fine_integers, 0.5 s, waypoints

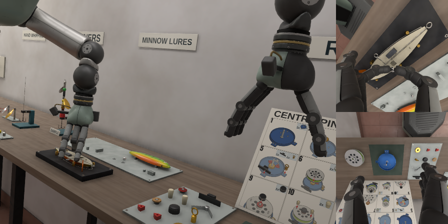R 374 -453 239, 0 0 -100, 0 100 0, 126, tips 0 -75 145, 23 74 147, 0 74 147, -23 74 147. L 435 139 48, -5 -2 -100, 81 58 -5, 7, tips 0 15 129, 23 -82 143, 0 -10 130, -23 -87 141. Base. Camera -149 -572 324, 83 55 -13, 56 -82 13
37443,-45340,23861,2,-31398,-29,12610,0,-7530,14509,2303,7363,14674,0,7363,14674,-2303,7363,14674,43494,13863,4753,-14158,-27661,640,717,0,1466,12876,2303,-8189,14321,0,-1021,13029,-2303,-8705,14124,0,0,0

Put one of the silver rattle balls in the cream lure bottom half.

37433,-45338,23858,1,-31407,-15,12610,0,-7528,14510,2303,7360,14675,0,7360,14675,-2303,7360,14675,43493,13874,3987,-14134,-27667,652,0,0,1224,12717,2303,-8169,14334,0,-549,12813,-2303,-9145,13799,-4,-2,-1
